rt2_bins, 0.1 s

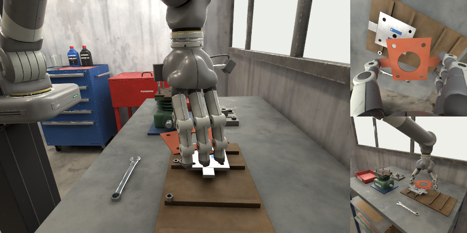R 617 -304 122, 0 0 -100, 28 -96 0, 149, tips 0 -85 178, 30 84 179, 0 87 178, -30 82 180. Camera 608 -696 308, -4 94 -35, 100 3 -5

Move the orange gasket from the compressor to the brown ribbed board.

0 130 111 120 129 128 114 32 128 128 128 128 128 128 128 127 128 128 127 128
